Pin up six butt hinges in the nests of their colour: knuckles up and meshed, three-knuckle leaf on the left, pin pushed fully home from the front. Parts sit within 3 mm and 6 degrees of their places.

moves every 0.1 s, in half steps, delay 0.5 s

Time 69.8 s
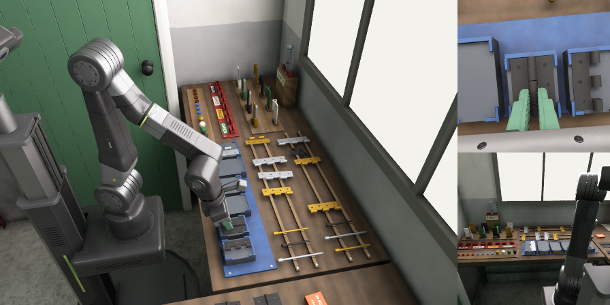C540 R496712416529596505520499402010e418592441

R500500500500500500511
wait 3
R500494502
R502480502
R513470513
R538474538500502500500
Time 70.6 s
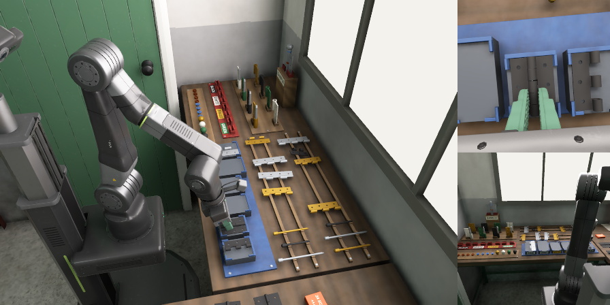C540 R496712416529596506520500402021e418592441

R567482565500504500500
R587492584500506500500
R598498592500506500500
R600500594502506500500
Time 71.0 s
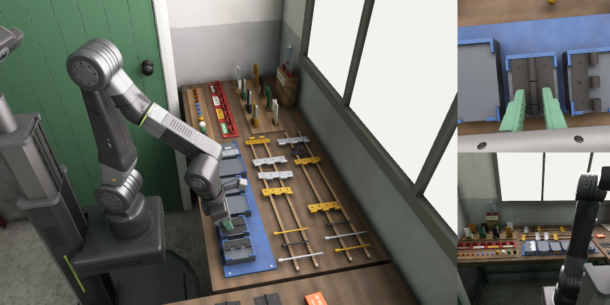C540 R497710416529596505520500402021e417592442

R596500591502506498500
R587500582500506498500
R569502565
R544506542502502498500
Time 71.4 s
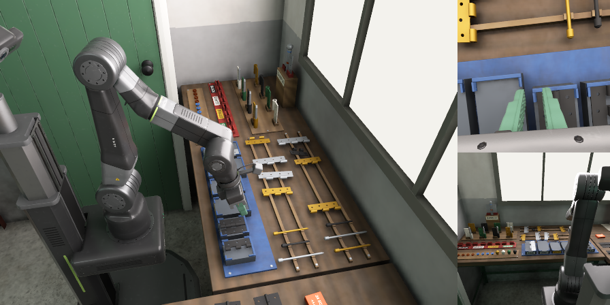C540 R510706428529596504517499401021e422593443

R522508522502502498500
R507504509
hold
hold
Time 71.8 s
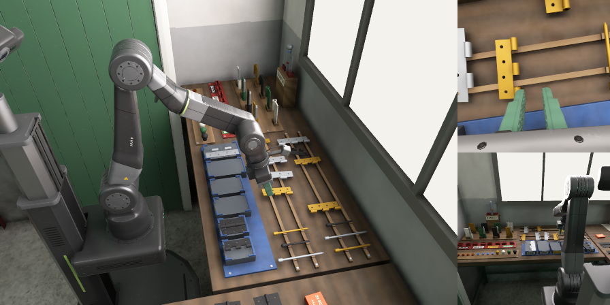C540 R531706448529596503512499401021e438596449

R498498498
hold
hold
R498498498
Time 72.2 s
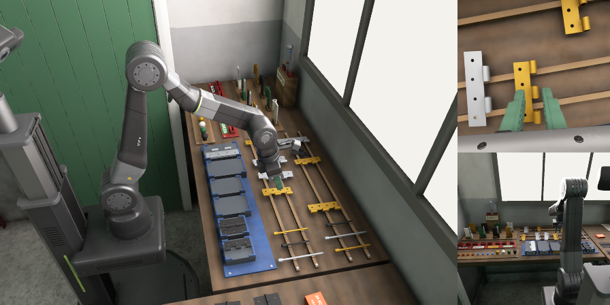C540 R537708454530595503511499401021e444599452

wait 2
R498510500
R498524498
R498536498
R498542500500502502500
R500534500
R500522500
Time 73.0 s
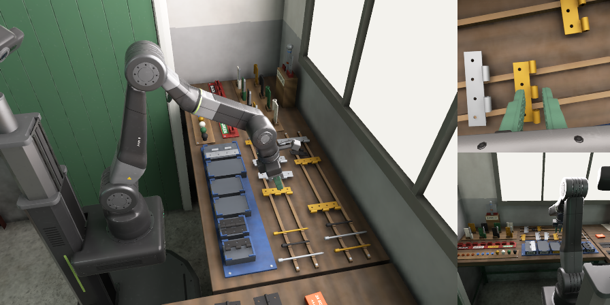C540 R537707454530595503511500401021e444598452

hold
hold
hold
R498500500500500500479
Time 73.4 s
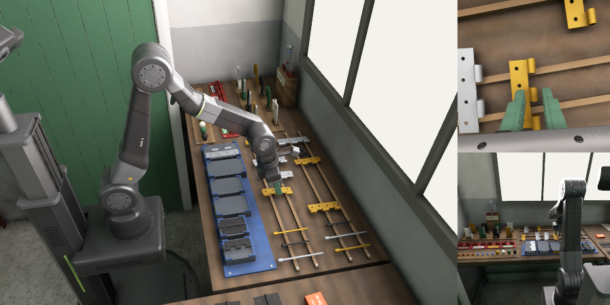C540 R537715454529596503510500401021e449600453

hold
hold
hold
hold
hold
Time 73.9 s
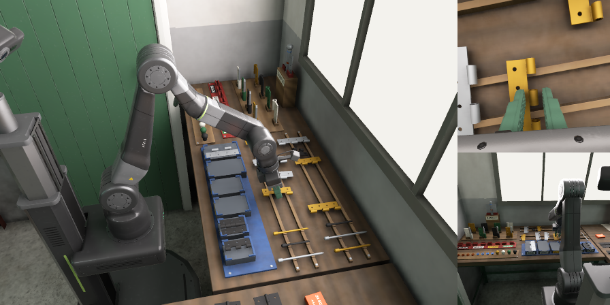C540 R537718454529596503510500400021e451601453

R498492498
R498478498
R490460497
R475444491502498498500
R448450479502496500500
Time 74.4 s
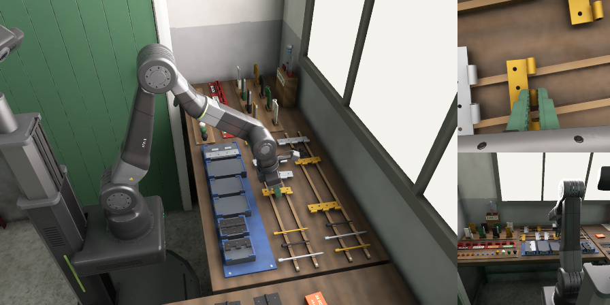C540 R537718454529596503510500400010e451601453

R414474465500494500500
R393492457500492500500
R387498453500492500500
R395500456500494502500
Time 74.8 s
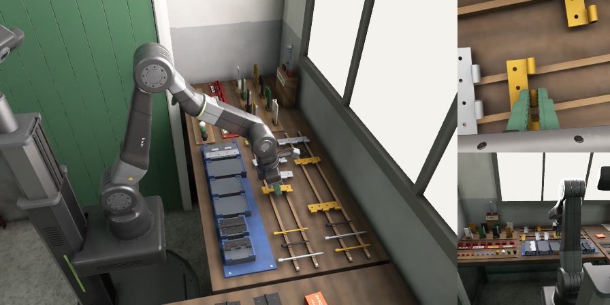C540 R537715454529596503510500400010e447600452

R410500465500494502500
R435504475
R462510484
R485512491500498502500
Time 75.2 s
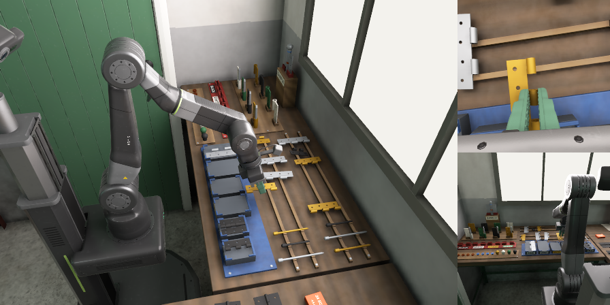C540 R520707447530595505515500401010e430594447

R496506498
hold
hold
hold
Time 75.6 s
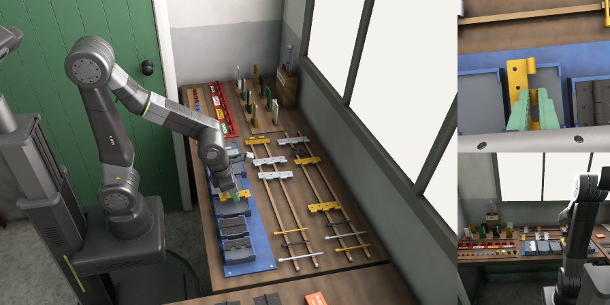C540 R500707439529595506519501402010e413592444

hold
hold
R500500502
hold
